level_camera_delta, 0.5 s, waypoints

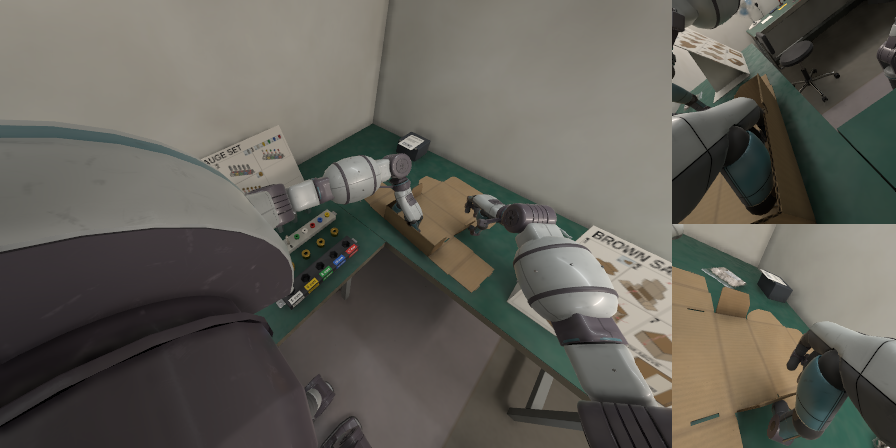R 500 662 523, 2 99 17, 9 -17 98, 33, tips 24 21 137, 24 94 138, 9 54 93. L 262 715 524, 0 100 -1, -64 1 77, 12, tips 23 -35 131, 26 -81 132, 9 -54 90. Base. Camera 1514, 0 79 61, 100 0 0

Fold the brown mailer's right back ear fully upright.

R468500544500506500499t500500499i500500501m500500500 L496513499500500501503t500502502i499497503m500500500 B500500500
